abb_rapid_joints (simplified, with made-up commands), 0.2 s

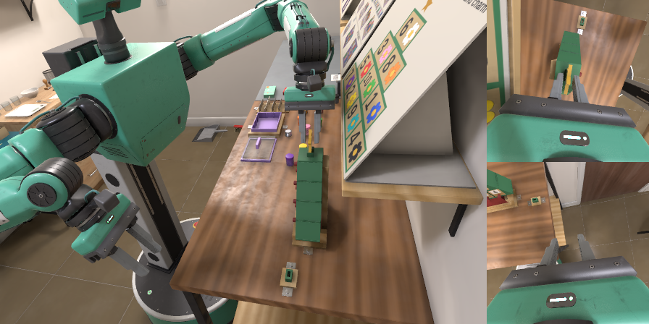R joints 104 102 -90 139 -96 73 -152, 413 -421 247, 50 9 -86, 18 -98 0, 40. L joints 110 19 -100 86 112 -74 -14, 617 -25 290, 6 -24 -97, -98 -18 -1, 20. Torso joints 611. Base. Camera 781 -629 697, -41 69 -59, 90 41 -14
T_ROB_R: MoveAbsJ [103.9,102.4,-90.4,139.3,-96.2,73.4,-152.0], v10, fine, tool0;
T_ROB_R: g_MoveTo 40.1;
T_ROB_L: MoveAbsJ [109.8,18.5,-99.5,86.5,111.6,-73.9,-14.2], v10, fine, tool0;
T_ROB_L: g_MoveTo 20.0;
Set_torso [611.1];
Set_base [0.0,0.0,0.0];

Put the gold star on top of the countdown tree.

Set_base [0.1,0.0,0.0];
